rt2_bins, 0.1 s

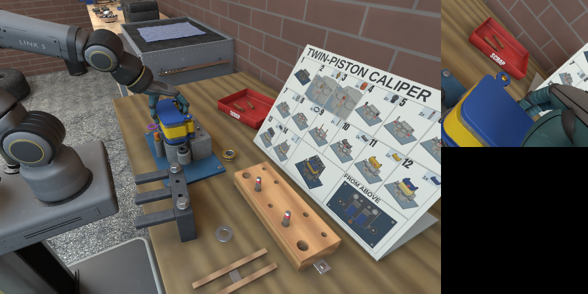R 369 -55 124, 0 0 -100, 100 -1 0, 53, tips 13 6 104, 20 71 105, 5 71 105. Base. Camera 252 -620 457, 33 72 -62, 90 -44 -3

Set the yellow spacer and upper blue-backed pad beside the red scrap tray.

0 128 128 128 128 128 128 103 128 126 128 128 126 128 128 126 128 128 128 128
